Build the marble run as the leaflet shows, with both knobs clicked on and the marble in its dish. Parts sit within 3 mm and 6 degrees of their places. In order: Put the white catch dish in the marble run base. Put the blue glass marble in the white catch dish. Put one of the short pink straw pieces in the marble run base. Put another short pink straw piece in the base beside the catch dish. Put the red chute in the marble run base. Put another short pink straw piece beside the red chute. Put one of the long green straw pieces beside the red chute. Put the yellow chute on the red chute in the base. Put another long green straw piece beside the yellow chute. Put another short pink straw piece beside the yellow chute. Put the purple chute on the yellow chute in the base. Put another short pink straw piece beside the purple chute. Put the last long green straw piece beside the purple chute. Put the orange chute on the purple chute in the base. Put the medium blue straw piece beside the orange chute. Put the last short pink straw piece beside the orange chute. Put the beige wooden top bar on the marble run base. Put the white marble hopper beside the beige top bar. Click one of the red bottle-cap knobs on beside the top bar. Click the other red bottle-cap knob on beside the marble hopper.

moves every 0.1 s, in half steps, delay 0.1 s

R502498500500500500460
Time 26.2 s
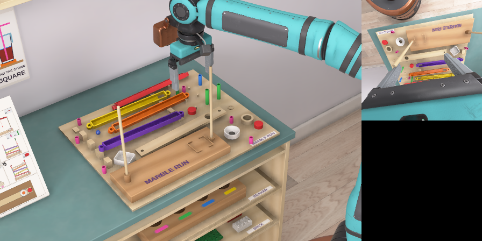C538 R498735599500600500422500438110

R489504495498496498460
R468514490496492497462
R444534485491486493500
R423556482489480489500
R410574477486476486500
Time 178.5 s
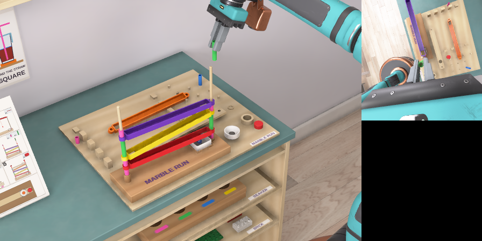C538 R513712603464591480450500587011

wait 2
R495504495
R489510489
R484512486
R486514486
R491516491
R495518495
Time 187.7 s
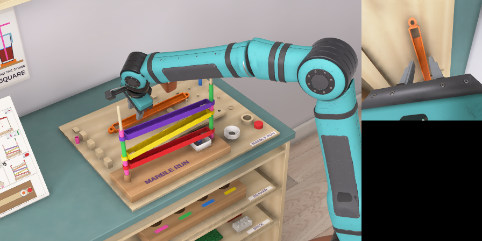C538 R452786631487592537446462576036

hold
hold
R501512506
R499524510
R498534514
R496536513
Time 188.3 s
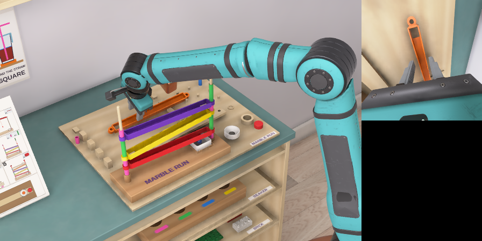C538 R452789633487592537446462576036

R495532511
R495528511
R499518506
R501508504
hold
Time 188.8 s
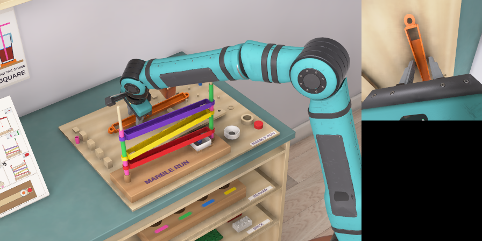C538 R451794635487592537446462576036

hold
R502498500500500500482
hold
hold
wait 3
R507478493498500500490
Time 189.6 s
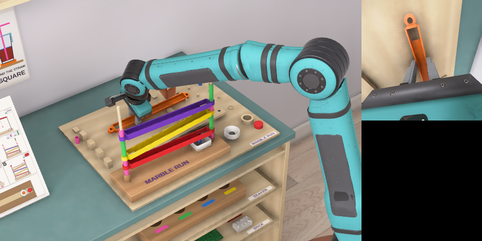C538 R451794635487592537446462575025

R512456484
R516426466496502497500
R520406449495502495500
R520394435491502491500
R519388427489502489500
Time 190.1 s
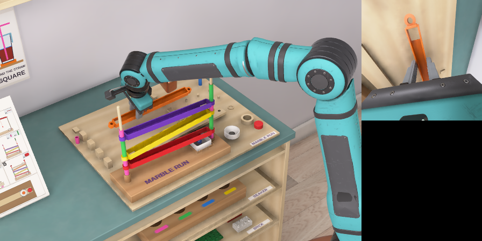C538 R453784629489593535446465577025

R520384421486502488500
R519384417486502488500
R521384415486500488500
R525386414488500487500
R525386412486500488500
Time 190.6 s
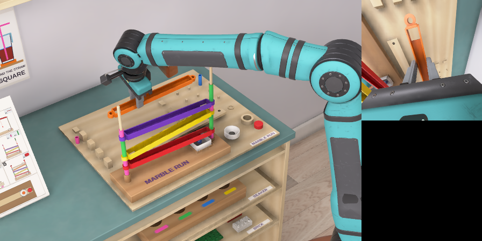C538 R456760612497596527445476580025

R525388410486502486500
R525388410486502486500
R525388410486502488500
R524388408486500488500
R525388410486500488500
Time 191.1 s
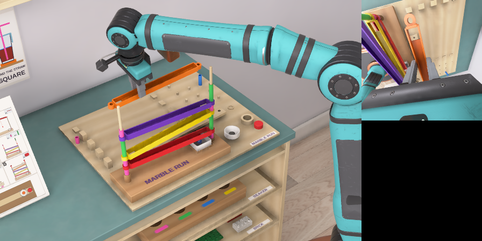C538 R461738595506598518444488582025

R523392412486500488500
R521400417488502487500
R520422425489502489500
R518448437491500491500
R513472458
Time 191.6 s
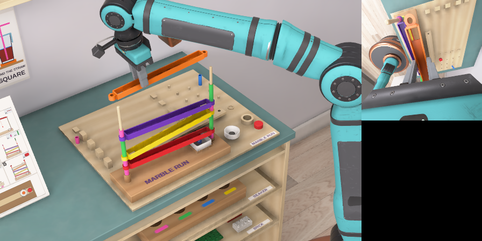C538 R464721579513599511444498583025

hold
hold
hold
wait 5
R509498491
R516500484
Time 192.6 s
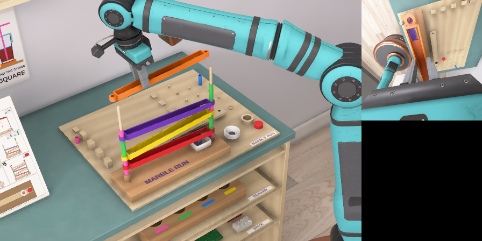C538 R465720576514599510444500583025

R521500477
R523500475
R518506482
R511512489
R505518495
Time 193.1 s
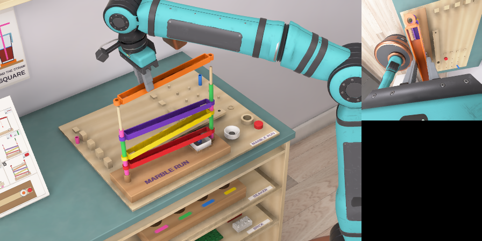C538 R468721572514599510444500583025

R504520499
R504518499
R504518499
R504520499
R502522500
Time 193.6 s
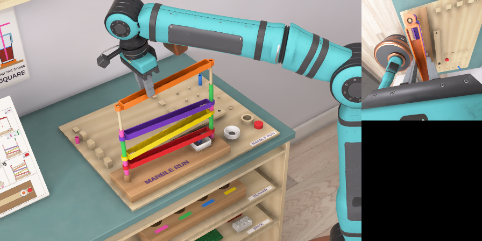C538 R468725572514599510444500583025

R502528500
R502538500
R504556499
R504568499
R504562499
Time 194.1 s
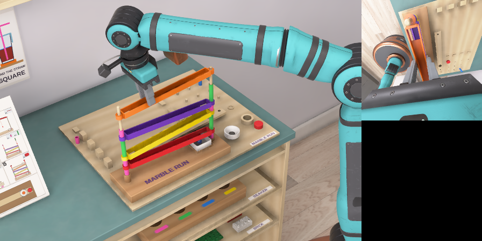C538 R468734572514599510444500583025

R504546499
R504526499
hold
hold
R502498500
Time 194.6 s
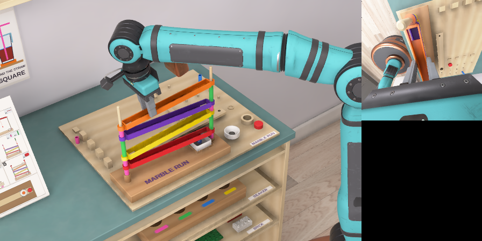C538 R468741572514599510444500583025

hold
hold
R502498500500500502515
hold
hold
hold
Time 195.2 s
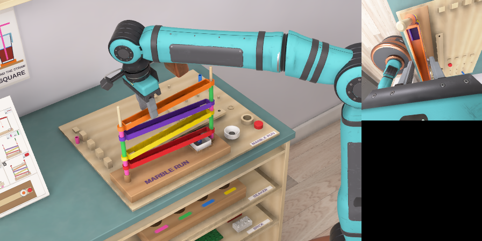C538 R468741572514599510444500583040

R504486501
R503466504
R500456516
R497460539497500504500
R495474567495500507500
R493486598493500511500
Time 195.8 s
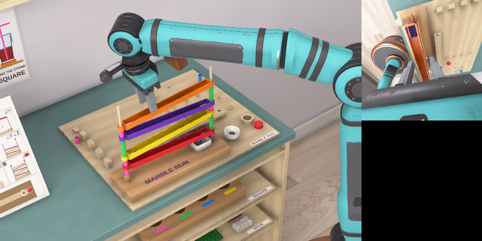C538 R467735575513599509444500583040

R495498620492500513488
R501508631490502517500
R513522633486502520500
R531532627487502522500
R544542621487502522500
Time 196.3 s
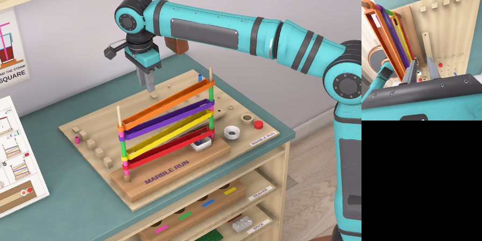C538 R467737599503600501444500583028

R553550614487502524500
R559554611485502524500
R561556609485502524500
R561556609485502524500
R561556609487502524500
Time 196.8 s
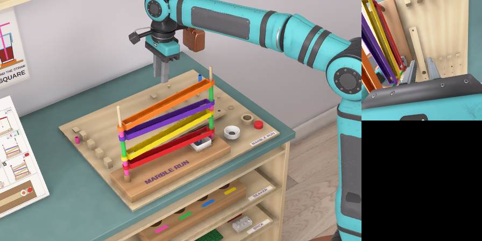C538 R477747621487599491445501583028

R561556609487502522500
R561558609488502520500
R557558612488502520500
R555558612490502517500
R553558614492502513500
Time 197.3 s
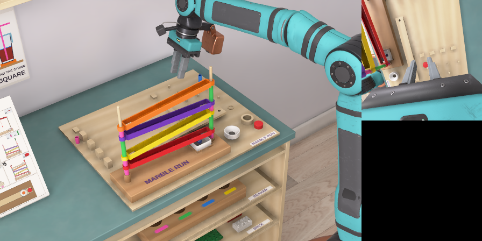C538 R488759642472594482446500584028

R551560614495502511500
R551560614497502508500
R549562615
R547562615499500504500
R543562613
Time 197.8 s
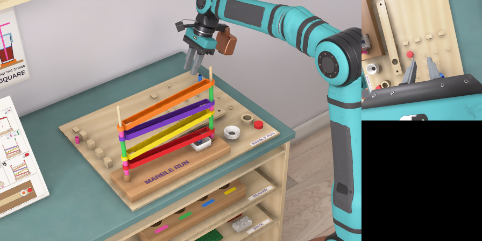C538 R498771665466592478446500584028

R538556602
R531542583
R521528556
hold
R506504511
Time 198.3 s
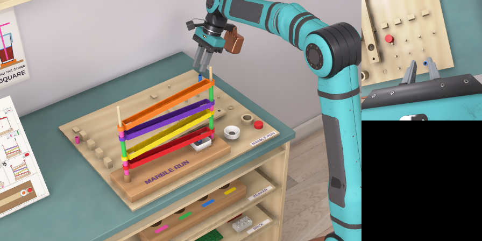C538 R504780682465591478446500584028

hold
hold
hold
R500498498
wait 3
R500498498
R497498496
hold
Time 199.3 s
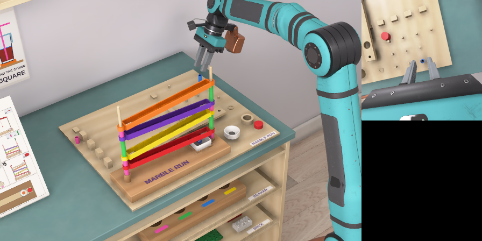C538 R505781683465591478446500584028

hold
hold
hold
R499516496
R499534496
R499546496
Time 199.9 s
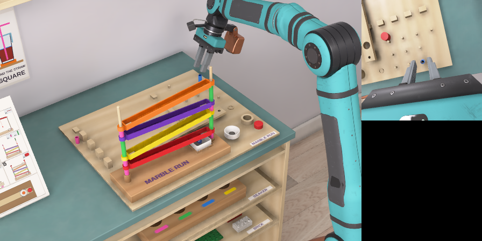C538 R505782683465591478446500584028

R499548496
R499542496
R500536498
R500522498
R502512498
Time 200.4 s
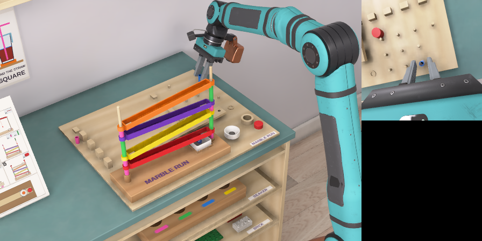C538 R505791683465591478446500584028

hold
hold
hold
R500498498500500500481
hold
hold
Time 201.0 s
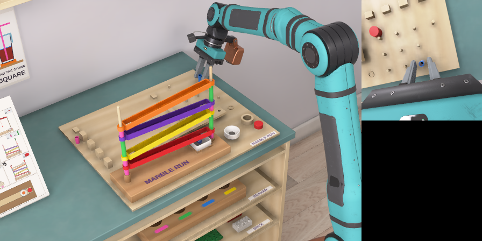C538 R505792683465591478446500584013

R500496498500500500497
hold
R500496498500500500497
R500498498500500500497
R500498498500500500497
R500498498500500500504
hold
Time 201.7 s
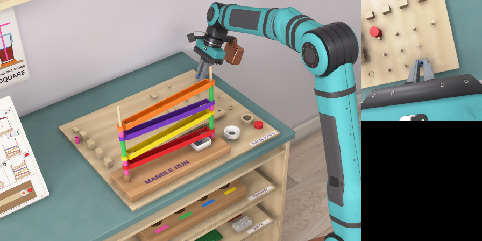C538 R505792683465591478446500584011

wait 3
R502476498
R499454492
R491436475
R479432450
R468428424
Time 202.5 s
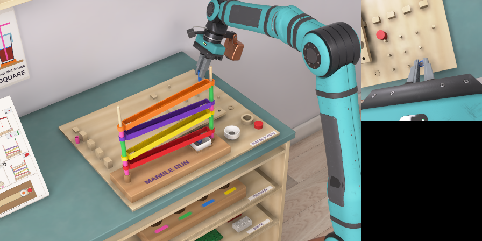C538 R503785680465591478446500584011

R459424402500498500500
R455420391
R450420383
R450422383500498500500
R450422381
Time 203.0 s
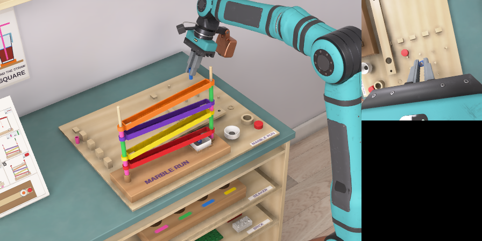C538 R496772662466591478446500584011

R452422381
R452422379498498500500
R450424379
R450426379498496502500
R450428379
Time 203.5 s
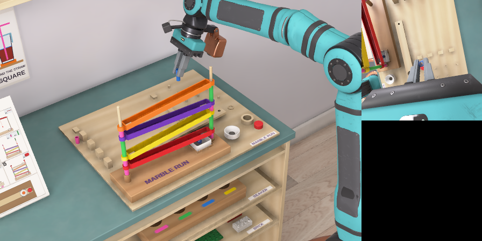C538 R484756637466591478445500583011

R450428379
R450428377500498500500
R450428377500498500500
R450428377
R450430377
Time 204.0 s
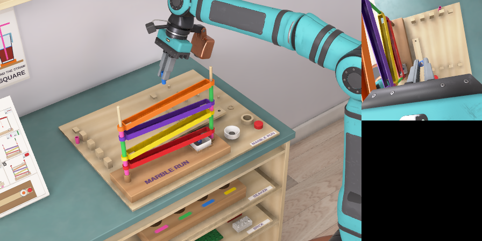C538 R474742614467592478444500583011

R450430377498498502500
R452430377498496502500
R452430377
R450428379
R450428379498498500500
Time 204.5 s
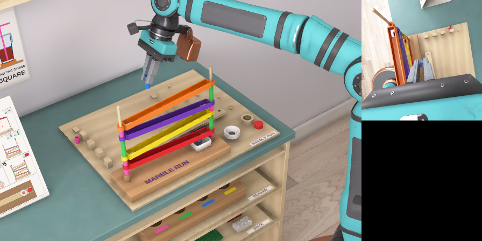C538 R464729590467591477442500582011

R450430379
R452436379498498500500
R452442383
R458458399
R467474420
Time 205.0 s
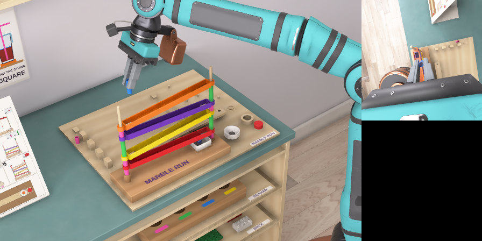C538 R454717567467592477442500581011

R481486448498498502500
hold
hold
hold
hold
hold
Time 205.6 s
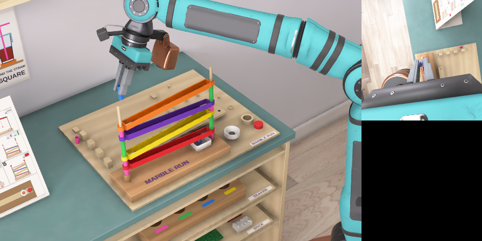C538 R451716561467591476441500581011

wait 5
R504498501
hold
hold
R504496501
hold
R504496499
hold
hold
R499504496
R493508491
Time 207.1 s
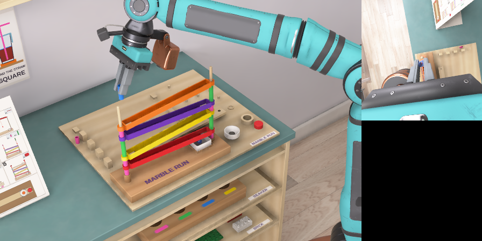C538 R451716561467591476441500581011

R488514487
R488514487
R493516491
R499516496
R502518498
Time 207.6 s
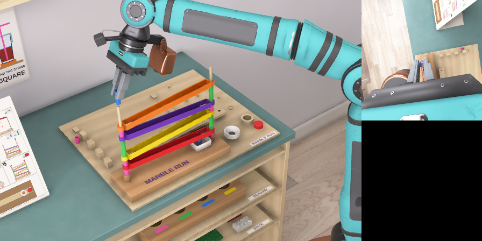C538 R449719559467591476441500581011

R504520499
R502534500
R502550500
R502564500500500502500
R502570500
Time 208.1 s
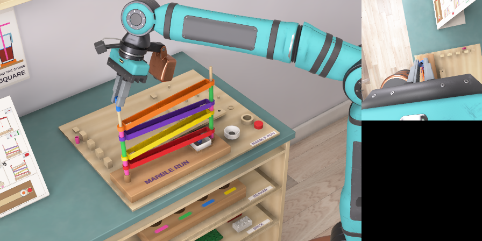C538 R449726559467591475441500581011

R502560500
R502544500
R502526500
hold
hold
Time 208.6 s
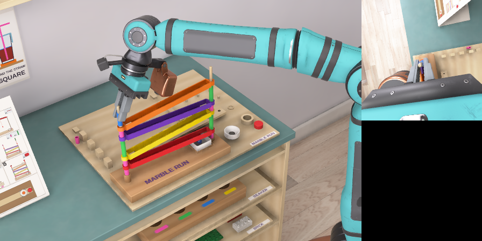C538 R449736559466591476441500581011

hold
hold
R504498499498500502515
hold
hold
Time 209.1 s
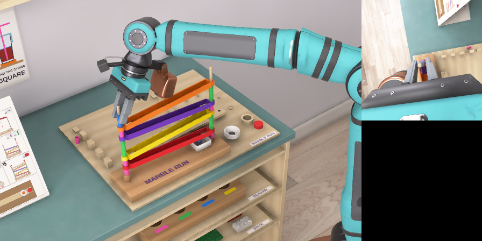C538 R449737559466591475441500581026

R504496499500500500500
R504492499
R511474507
R520452516
R528440527
